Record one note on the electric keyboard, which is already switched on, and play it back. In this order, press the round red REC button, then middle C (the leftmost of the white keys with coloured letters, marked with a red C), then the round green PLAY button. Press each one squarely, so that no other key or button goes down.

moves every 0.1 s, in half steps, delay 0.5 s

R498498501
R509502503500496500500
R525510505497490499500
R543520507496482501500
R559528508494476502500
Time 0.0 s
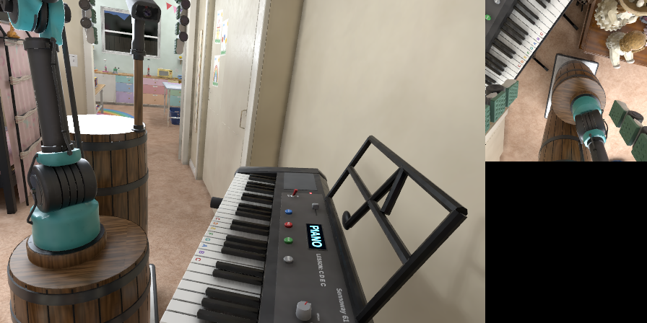C518 R459498376500600500405500468116

R572538506494472502500
R579548509493472500500
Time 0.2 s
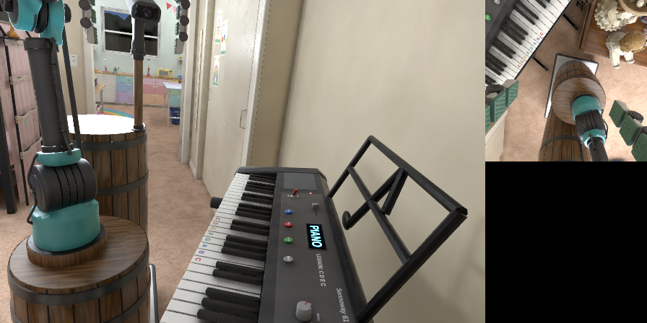C518 R460499376500600500406500467116

R583556511494472499500
R583558511494472499500
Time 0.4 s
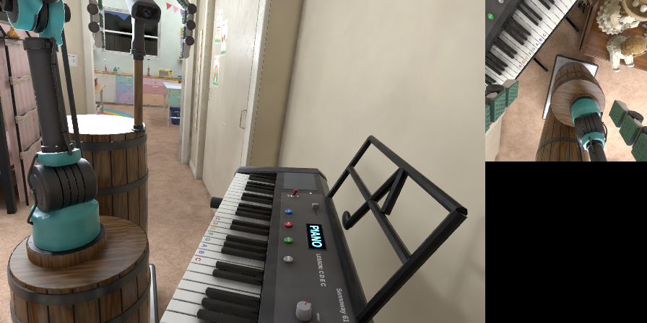C518 R464501377500600498408499461116

R579560509494472499500
R576562508493472500500
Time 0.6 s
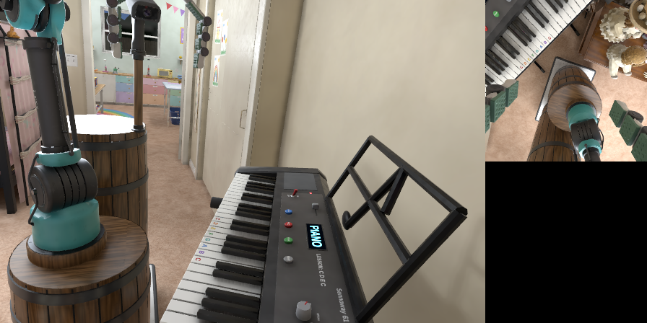C518 R472505377499600496413497452116

R574566510493472500500
R573568511494472499500
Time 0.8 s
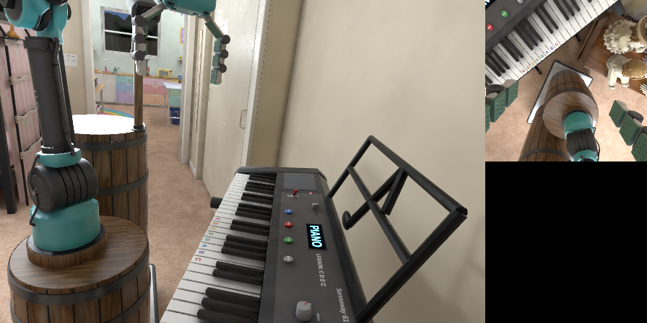C518 R484513378499600493420495440116

R571568507494472499500
R569570509494472499500
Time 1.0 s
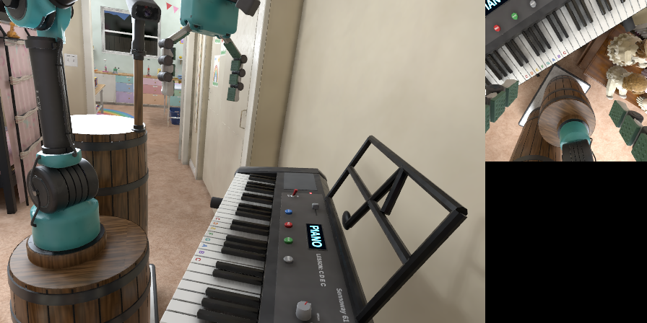C518 R492520379500599490427493432116

R567572510496472501500
R563574507494472502500
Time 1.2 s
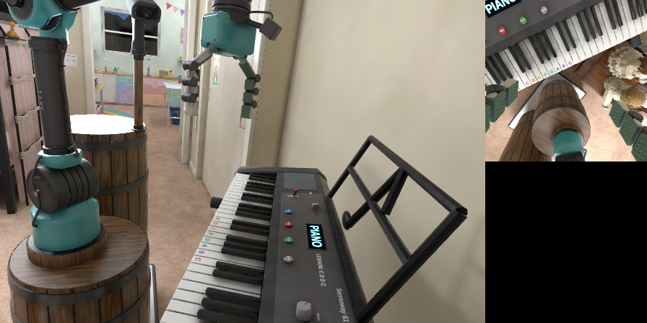C518 R501528380501599487435491425116

R562576506493472500500
R561578507494472499500
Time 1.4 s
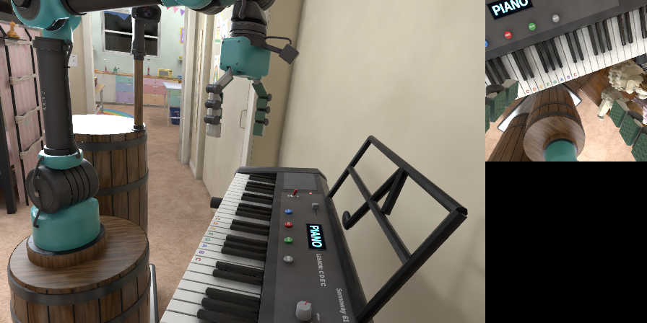C518 R509536381502599485443489419116

R552572505494474499500
R541562503494474499500
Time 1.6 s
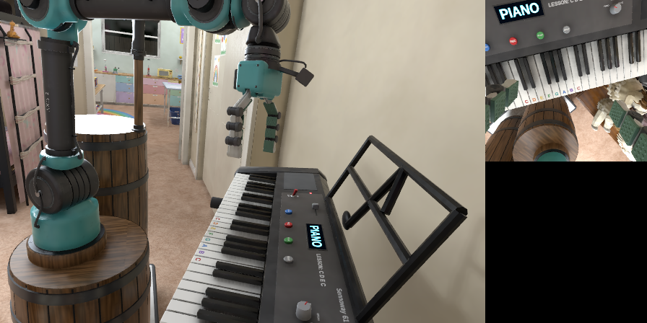C518 R515543381503599484450487414116

R529548504496476501500
R519536504496482501500
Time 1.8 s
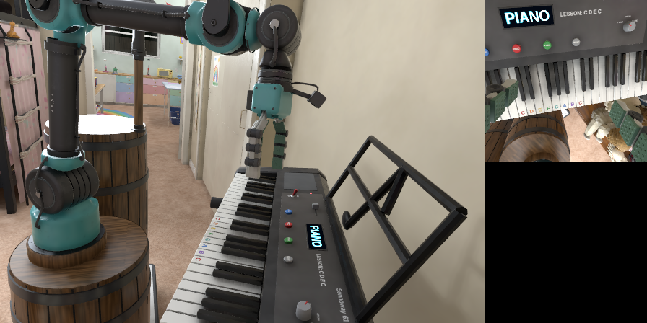C518 R522552382504598481460484410116

R508520502497490499500
hold
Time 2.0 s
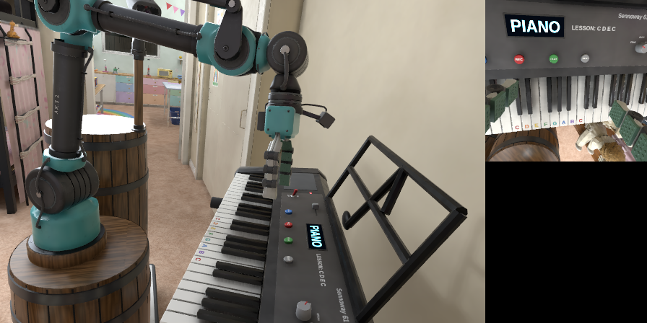C518 R528560382506598480469482407116

hold
R498496501
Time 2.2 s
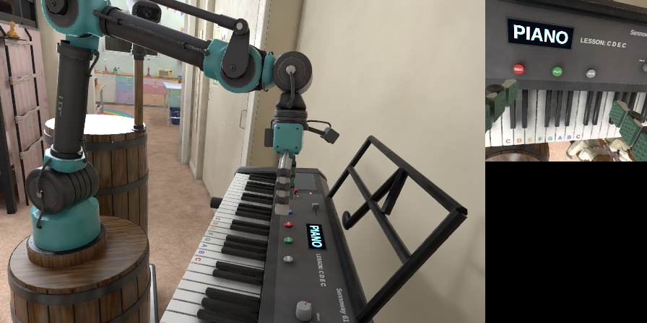C518 R532566382507597478478480404116

hold
hold
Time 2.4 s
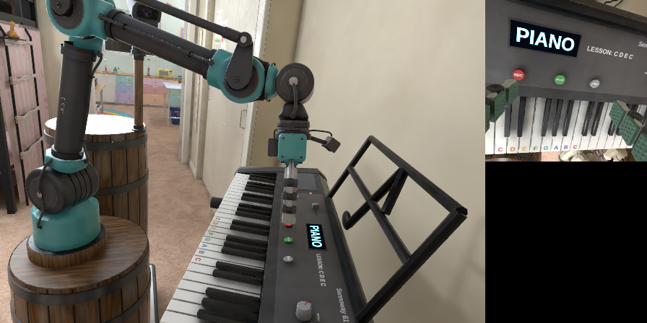C518 R533569383508597477482479404116

hold
R496494501
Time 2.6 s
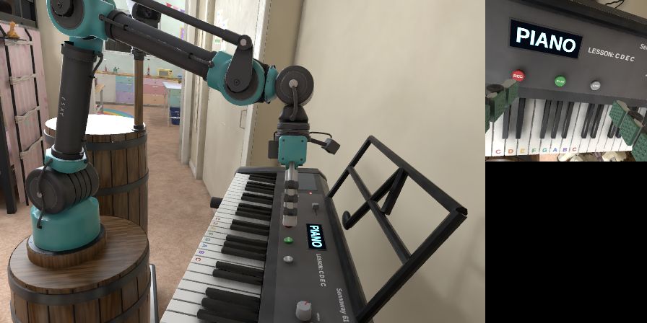C518 R533569383508597478483479404116

hold
R496496501
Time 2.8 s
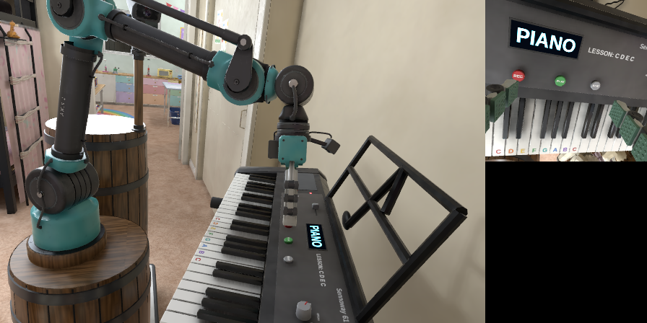C518 R533569383508597478482479404116

hold
hold
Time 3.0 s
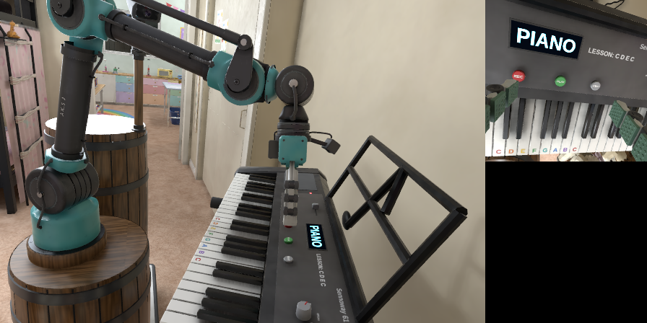C518 R533569383508597478482479404116

R500510500
R504526499
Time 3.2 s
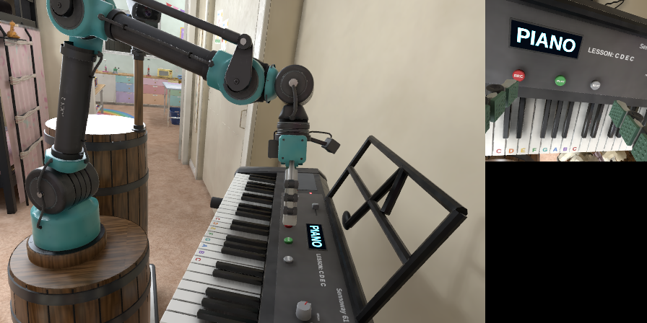C518 R533569383508597478482479404116

R504532499
R503530501
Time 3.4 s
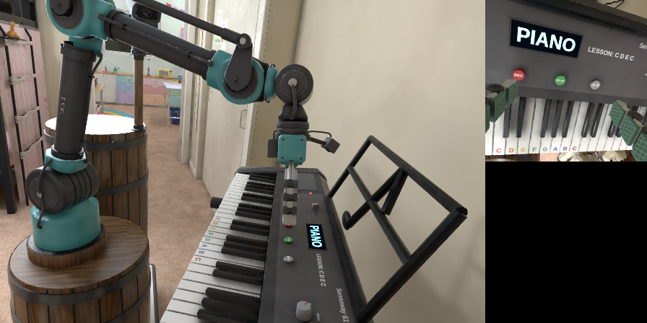C518 R533569383508597478482479404116

R503526501
R503522501
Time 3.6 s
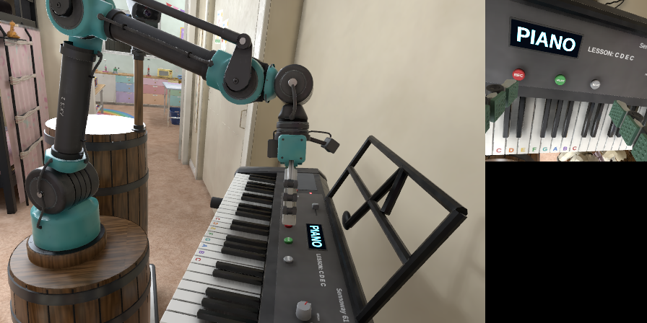C518 R533571383508597478482479404116

R500518500
R498514501
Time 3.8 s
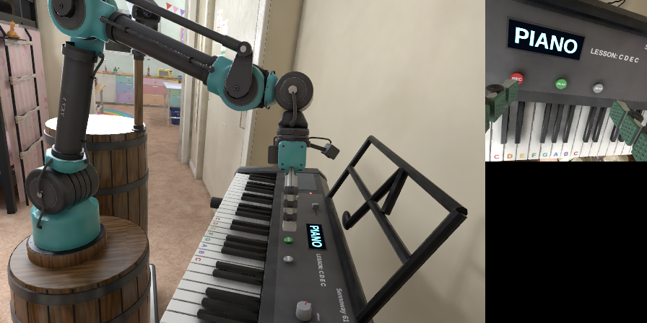C518 R534574382508597478482479404116

R498508501
hold
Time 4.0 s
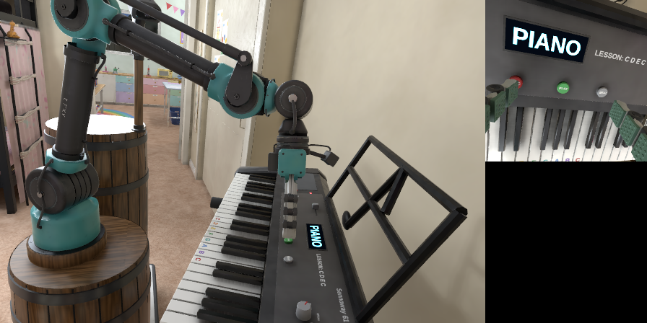C518 R534577382508597478482479404116

R496494498
R494484499
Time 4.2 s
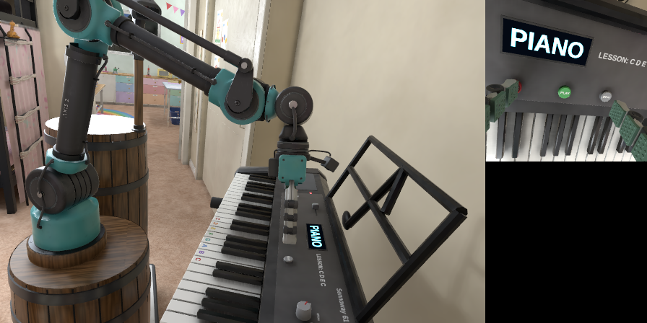C518 R535580382508597478482479404116

R488474501
R477468506
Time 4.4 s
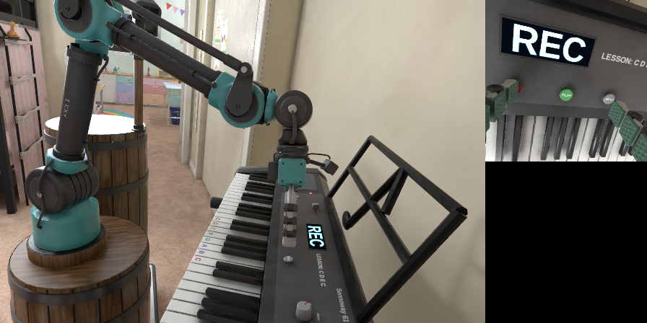C518 R535580383509597478482480404116

R456468513
R436470520
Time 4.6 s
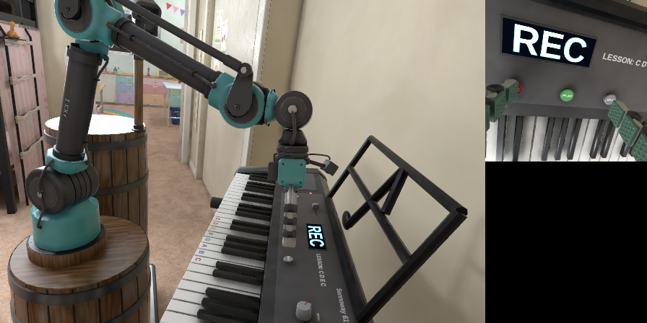C518 R535580383508597478482480404116

R416480526
R404494530
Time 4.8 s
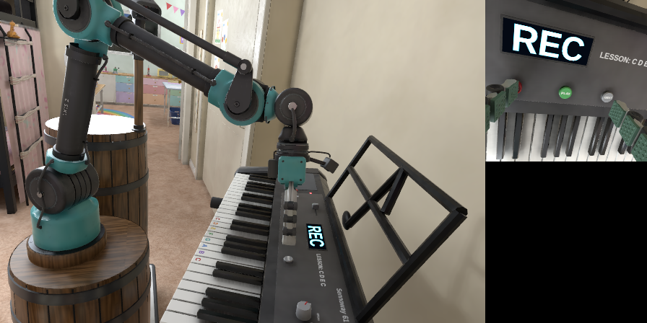C518 R533577383508597478482480404116

R401508532
R405520531
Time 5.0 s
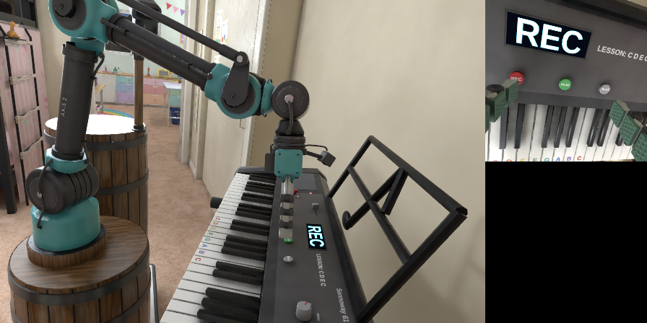C518 R530574384508597478482479404116

R420530525
R440534519
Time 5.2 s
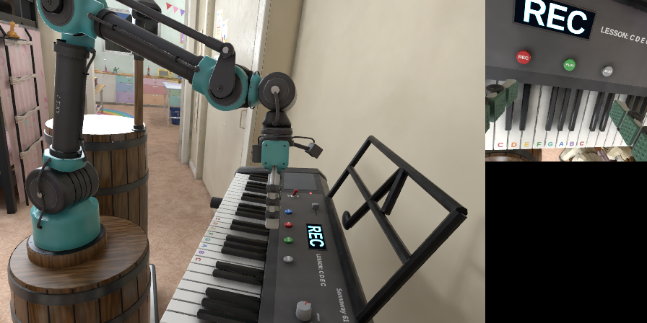C518 R521572387508597478482479404116

R465534512
R483530507
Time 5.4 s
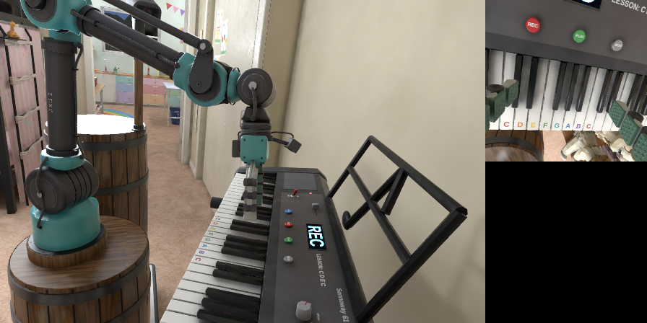C518 R508574391509597477482479404116

R492516503
hold
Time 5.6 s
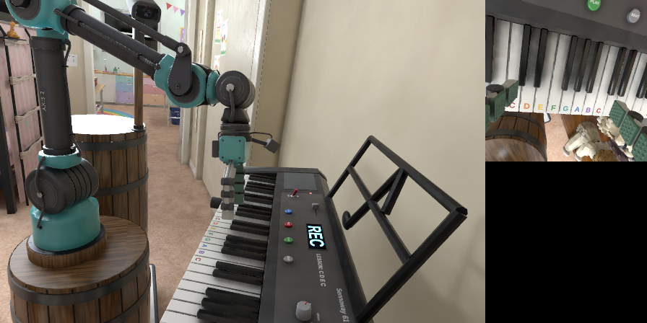C518 R501577393509597477482479404116

hold
hold
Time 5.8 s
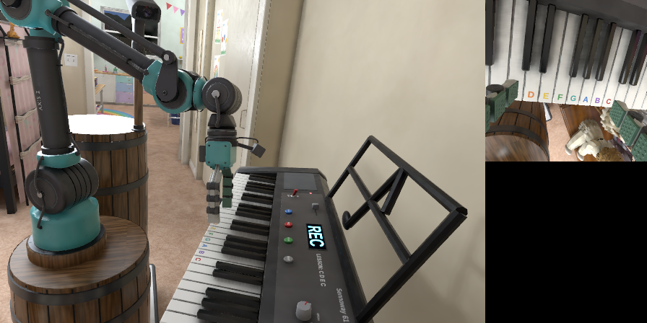C518 R497581395509597477482479404116

hold
hold
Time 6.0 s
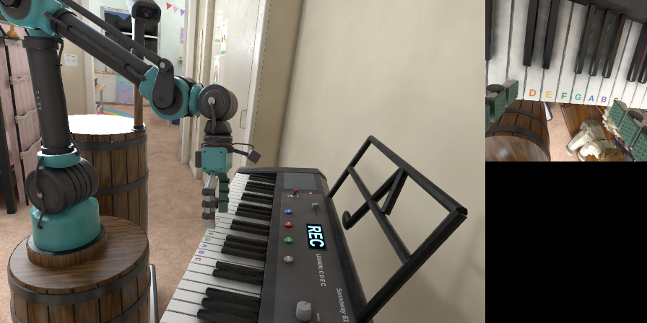C518 R496583395509597477482479404116

R501498502
hold
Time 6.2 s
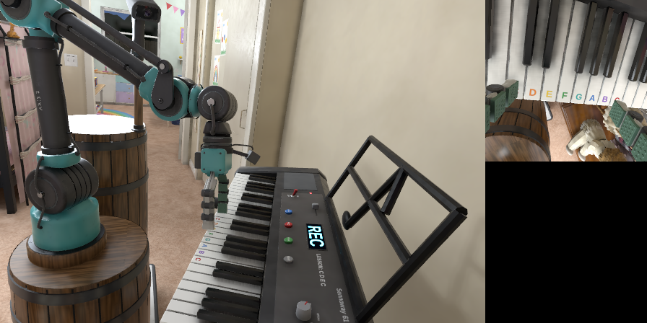C518 R496583395508597478482479404116

hold
hold
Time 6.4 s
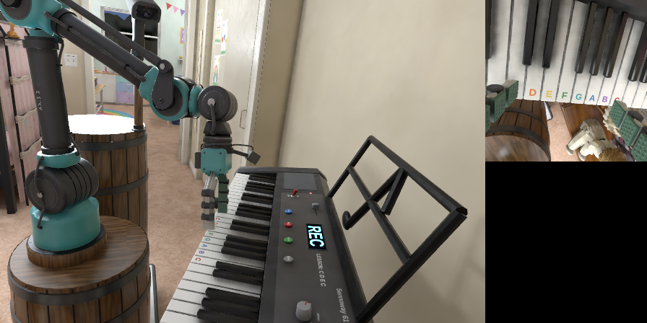C518 R496583395508597478482479404116

R500510500
R499520498
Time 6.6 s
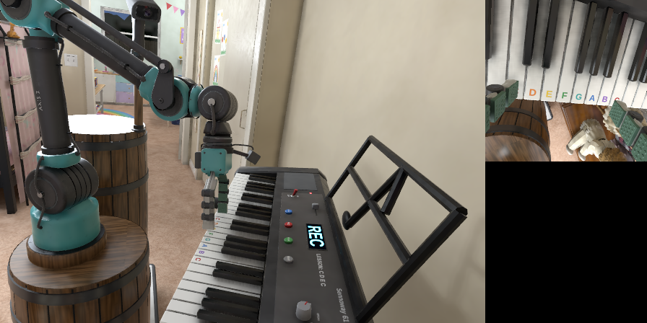C518 R496583395508597478482479404116

R497522499
R498520501
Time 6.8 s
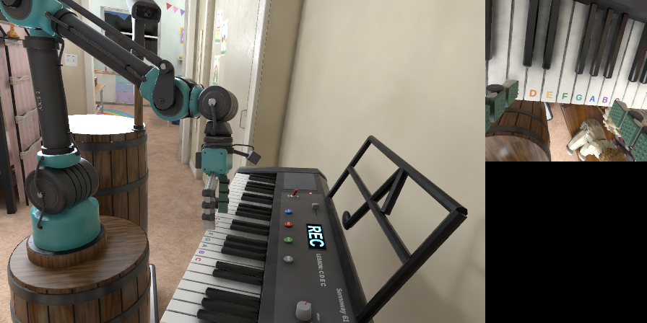C518 R496583395508597478482479404116

R498518501
R498514501
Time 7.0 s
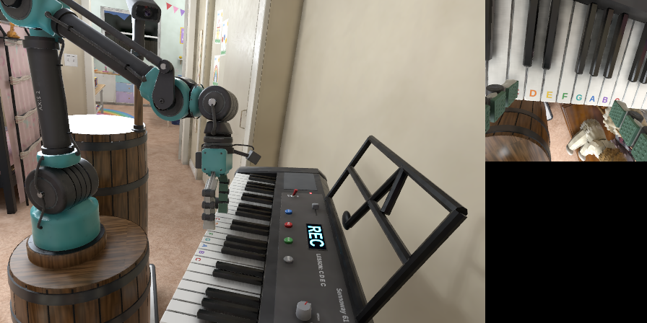C518 R497585395508597478482479404116

R498508501
hold
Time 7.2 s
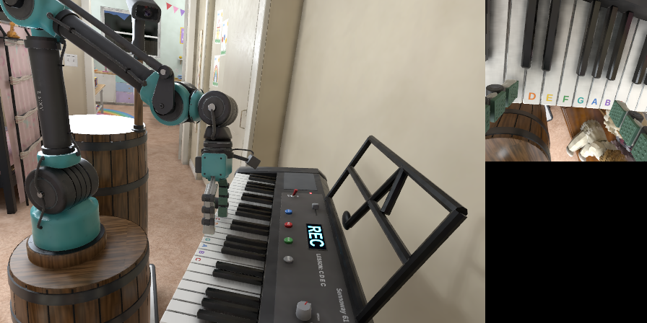C518 R496587395508597478482479404116

R500492500
R500482500
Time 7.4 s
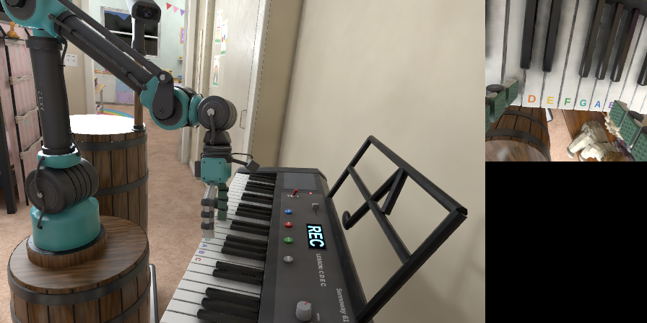C518 R496589395508597478482479404116

R498472501
R500464500
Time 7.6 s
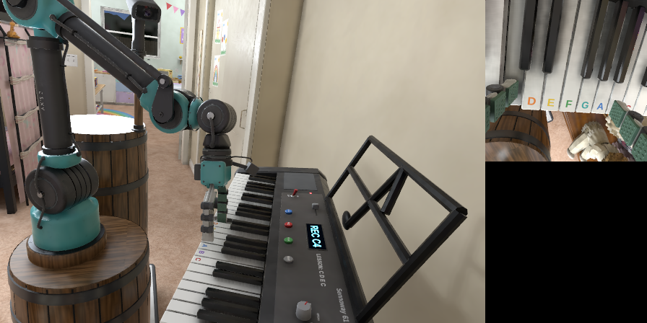C518 R496590395508597478482479404116

R510454493
R520448484
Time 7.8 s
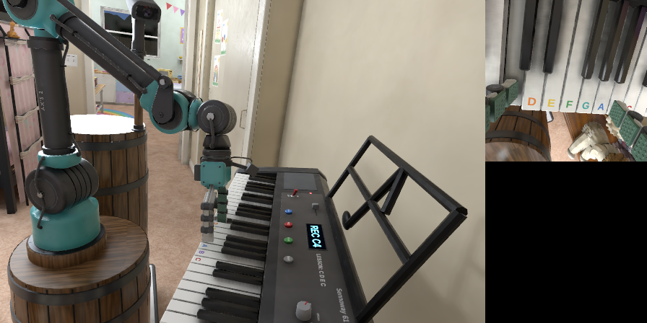C518 R496589395508597478482480404116

R541450467
R559456452
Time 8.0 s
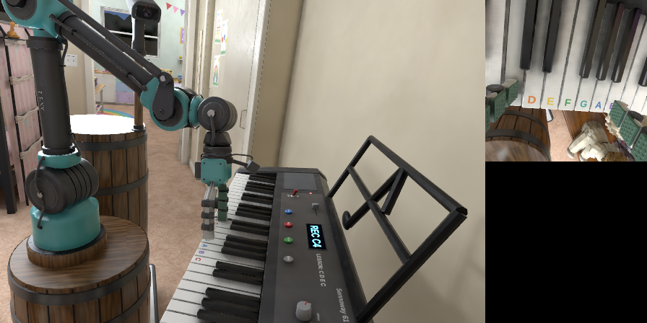C518 R496586395508597478482479404116

R571468444
R574478442
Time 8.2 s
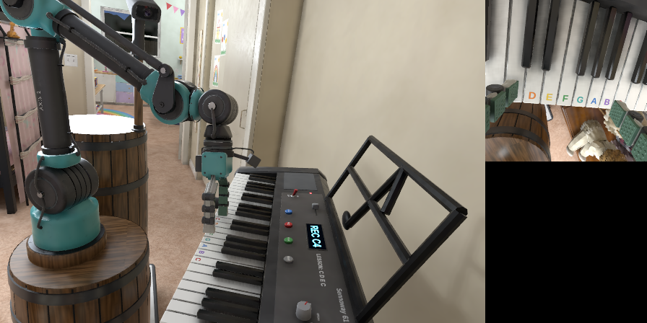C518 R498581394508597478482479404116

R576486438
R576494441
